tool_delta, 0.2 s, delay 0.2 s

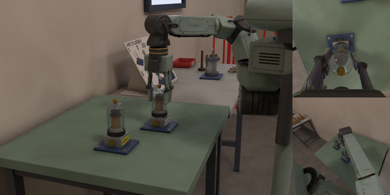R 37 324 1134, 0 100 0, -89 0 46, 51. Base. Camera 434, -1 28 96, 100 2 0

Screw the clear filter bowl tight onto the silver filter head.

R499501500500500485512 B500500500
